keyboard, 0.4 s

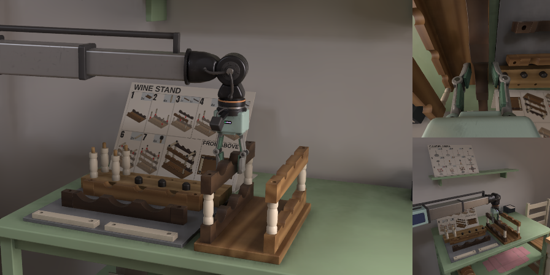R 62 388 1354, 0 100 1, -94 0 35, 40. Camera 1336, 0 23 97, 100 -1 0

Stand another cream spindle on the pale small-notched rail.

> a1 r14
